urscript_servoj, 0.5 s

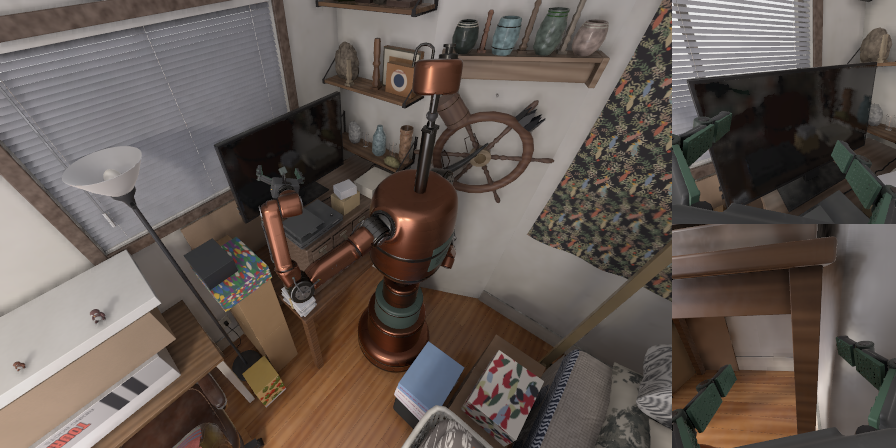R joints -16 -1 62 40 106 -86 24, 163 -355 626, 98 14 -15, 17 -97 19, 138. L joints 18 71 56 113 -80 78 -18, 406 409 1596, 89 -45 -7, -44 -83 -34, 138. Torso joints 541. Camera -500 924 2256, 54 -47 -70, -70 -71 -6
servoj([-0.2879, -0.0105, 1.0845, 0.6968, 1.8483, -1.5041, 0.4189]) # right
rq_move(0) # right
servoj([0.3082, 1.2411, 0.9840, 1.9678, -1.3949, 1.3547, -0.3144]) # left
rq_move(0) # left
set_torso([0.541])

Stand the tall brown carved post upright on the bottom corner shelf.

servoj([-0.2889, -0.0174, 1.1018, 0.7085, 1.8297, -1.5081, 0.4268]) # right
servoj([0.2936, 1.2495, 0.9736, 1.9627, -1.3912, 1.3358, -0.3188]) # left
set_torso([0.594])
